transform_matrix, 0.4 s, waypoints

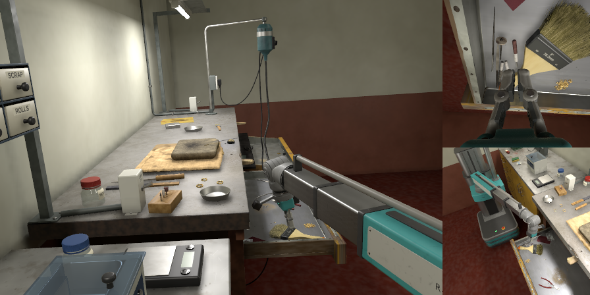R 808 209 65, 4 -19 -98, 98 20 0, 3. Camera -307 380 605, 97 3 -24, 2 -100 -6
matrix: -0.194 0.980 0.040 0.808 0.961 0.198 -0.192 0.209 -0.196 0.001 -0.981 0.065; gripper: 0.003

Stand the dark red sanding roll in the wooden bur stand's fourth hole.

matrix: -0.194 0.980 0.041 0.808 0.960 0.198 -0.200 0.209 -0.204 0.001 -0.979 0.038; gripper: 0.006
